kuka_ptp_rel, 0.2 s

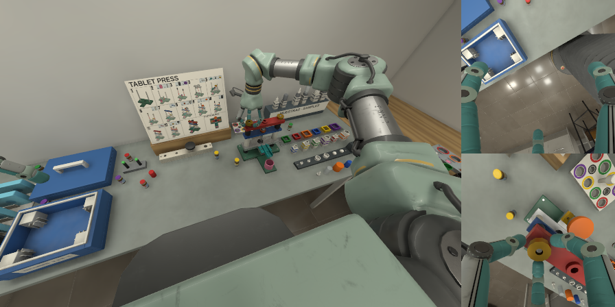R joints 97 37 -105 76 -112 98 -92, 589 -274 230, 0 0 -100, 15 -99 0, 40, tips 0 -28 147, 25 14 147, -25 14 147. L joints 131 67 -95 122 -111 138 -83, 328 330 451, 0 0 -100, 0 -100 0, 142, tips 0 82 147, 71 -41 147, -71 -41 147. Torso joints 472. Base. Camera 98 -23 682, 59 -20 -78, -31 -95 0

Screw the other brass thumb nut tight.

R: PTP_REL {A1 1.15, A2 -0.10, A3 -2.17, A4 0.14, A5 2.10, A6 -1.74, A7 -24.74}
R: GRIP(32.1)
R: SET_thumb({thumb_x 0.0, thumb_y 4.4, thumb_z -0.1})
R: SET_index({index_x -4.6, index_y -2.1, index_z 0.1})
R: SET_middle({middle_x 4.1, middle_y -2.6, middle_z 0.1})
